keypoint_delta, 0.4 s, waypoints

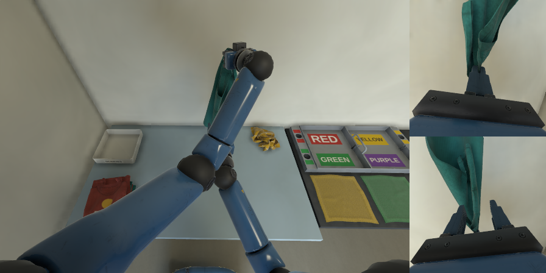R 50 546 509, -7 0 100, -100 1 -7, 52. L 86 324 657, -24 31 92, -97 1 -25, 3. Base. Head 0 50. Camera 963, 0 77 64, 100 0 0

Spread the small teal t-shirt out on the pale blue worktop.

R506501512494496500503496500 L500500500496500499504500501 B500500500 E500500
